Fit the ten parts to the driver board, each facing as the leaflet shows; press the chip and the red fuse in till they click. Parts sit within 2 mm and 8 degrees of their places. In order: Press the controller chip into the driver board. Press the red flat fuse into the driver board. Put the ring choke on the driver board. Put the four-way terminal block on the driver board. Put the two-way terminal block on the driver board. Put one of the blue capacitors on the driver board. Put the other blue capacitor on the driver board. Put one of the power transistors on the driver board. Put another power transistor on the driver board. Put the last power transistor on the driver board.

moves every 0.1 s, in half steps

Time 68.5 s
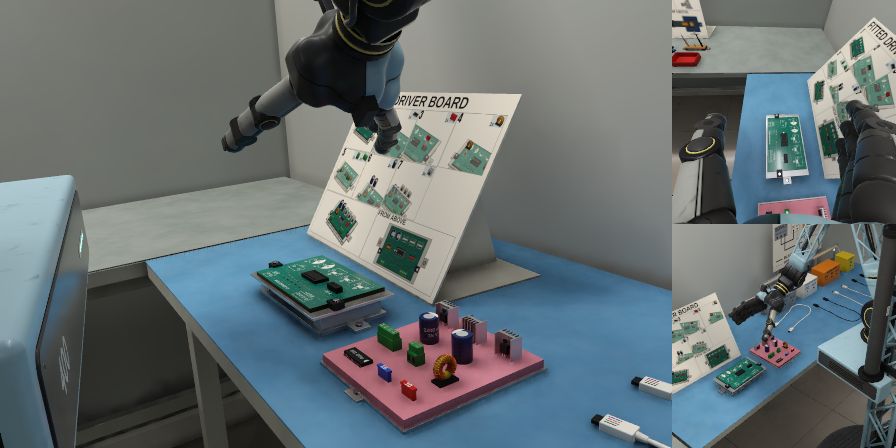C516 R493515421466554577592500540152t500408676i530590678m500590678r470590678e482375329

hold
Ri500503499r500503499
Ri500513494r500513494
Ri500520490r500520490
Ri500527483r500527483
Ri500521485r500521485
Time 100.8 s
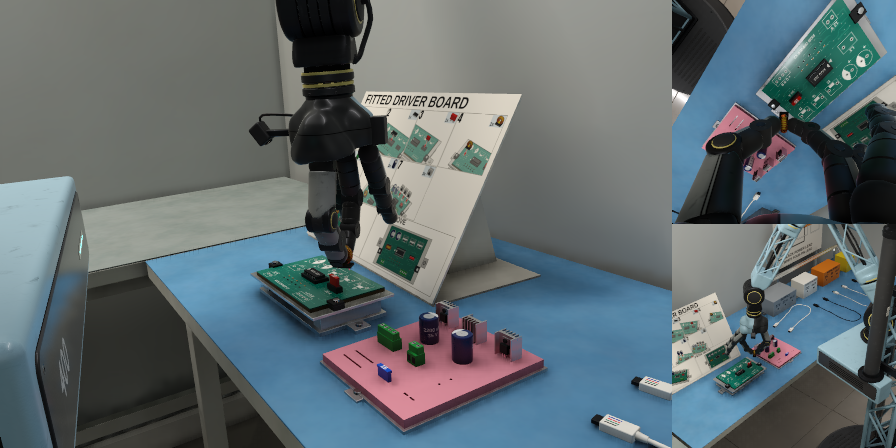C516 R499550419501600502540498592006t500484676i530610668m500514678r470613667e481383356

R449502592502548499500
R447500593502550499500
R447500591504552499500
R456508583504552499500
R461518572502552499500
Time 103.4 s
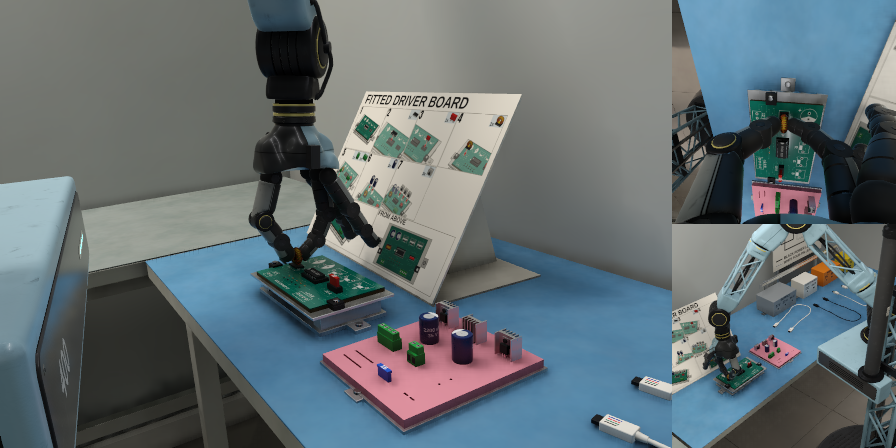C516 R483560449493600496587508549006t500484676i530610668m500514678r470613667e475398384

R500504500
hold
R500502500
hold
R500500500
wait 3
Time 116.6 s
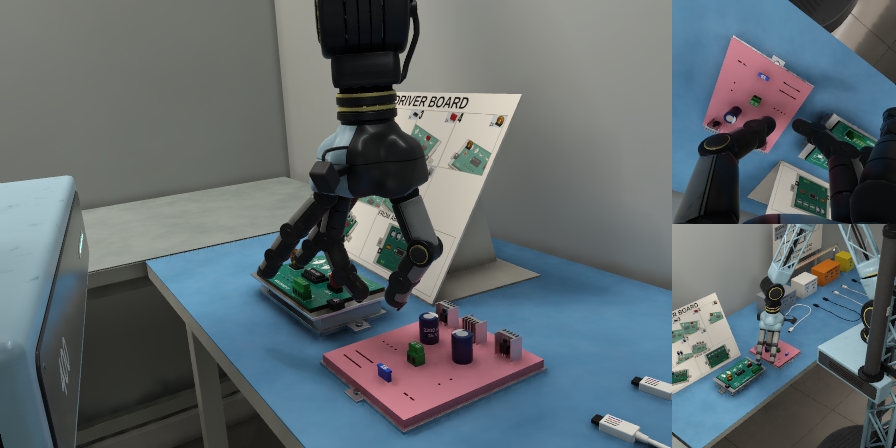C516 R510556392500600500420500560021t500477676i530624657m500521678r470619662e501386336

R544514448500570500500r500503497
R528518468500552500500
R513518485498530499500r500505496
R506512493498512499500r500503497
R502506499
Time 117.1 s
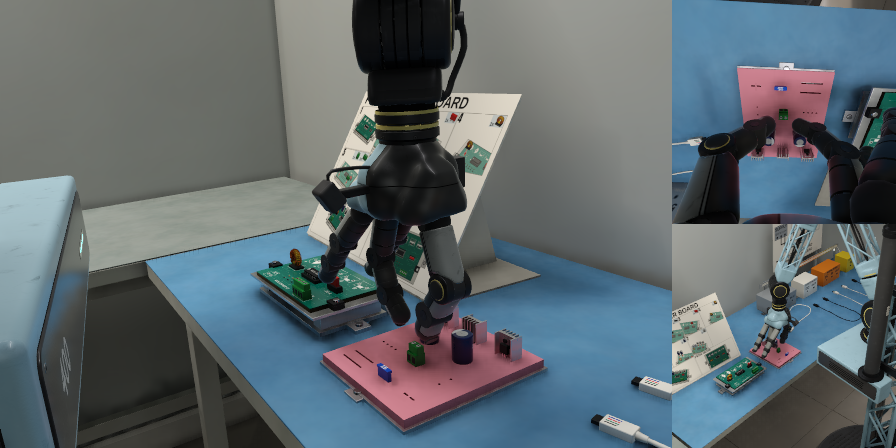C516 R517560384500600500451500587021t500477676i530624657m500521678r470619662e502386337

Rr500505496
Rr500509492
hold
Rr500505496
hold
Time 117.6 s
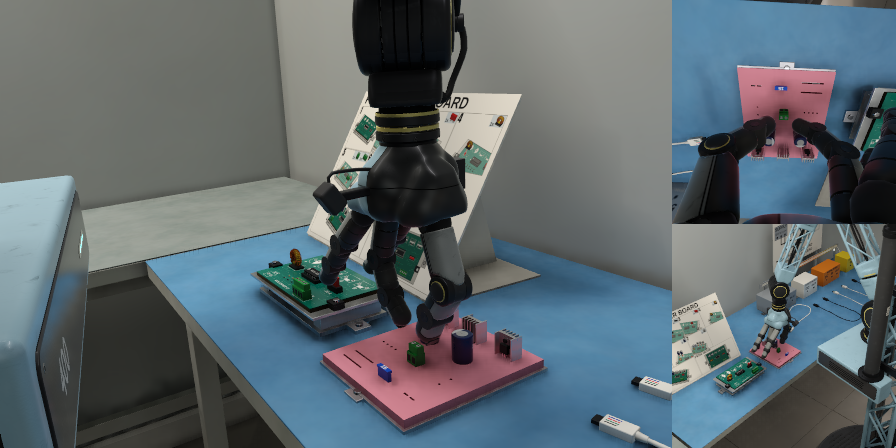C516 R517560384500600500451500587021t500477676i530624657m500521678r470624657e502386337

Rr500500499
hold
hold
R500506500
R500512500
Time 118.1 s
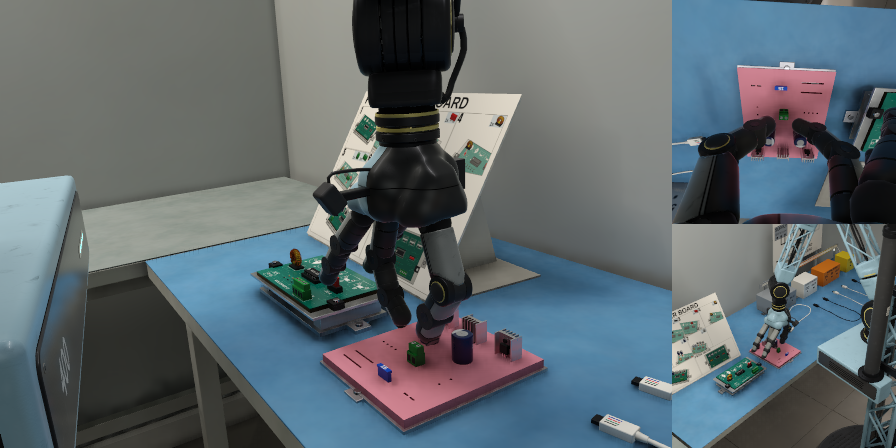C516 R517560384500600500451500587021t500477676i530624657m500521678r470624657e502386338

R500520500r500500501
R500524500
R501524498r500500501
R500520500
R500514500
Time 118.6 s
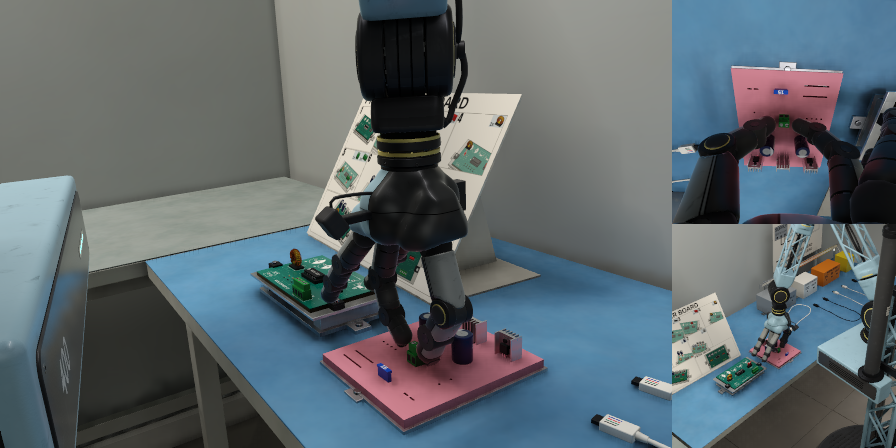C516 R517566384500600500451500587021t500477676i530624657m500521678r470624658e505390342

R500508500t500502500m500499500
Rt500505500m500496500
Rt500505500
Rt500505500m500496500
Rt500505500m500495500
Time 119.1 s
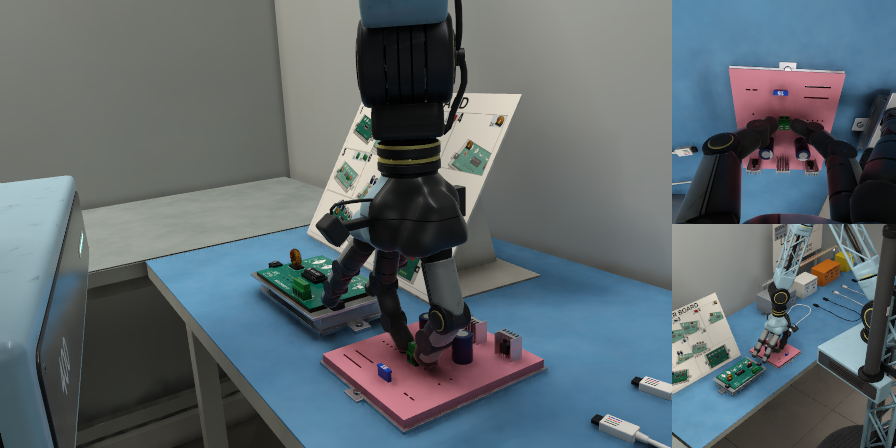C516 R517567384500600500451500587014t500481676i530624657m500518678r470623659e505390344

R500500500499500502500t500501500m500499500
Rt500502499i500496503m500496498r500499500
Ri500494505r500497502
Rt500504498i500494505m500494498r500497503
R498490499i500495504r500499501
